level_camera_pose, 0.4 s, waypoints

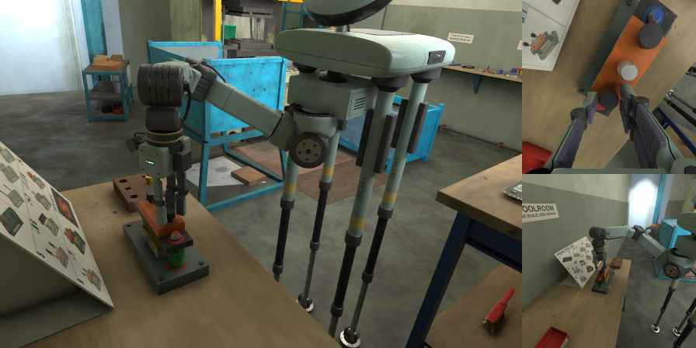R -156 381 580, 0 100 0, 41 0 91, 32. Base. Camera 523, 3 44 90, 100 -7 0
R461595395500600500541500591032 B500500500

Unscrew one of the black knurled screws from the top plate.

R461595395500600500580500560019
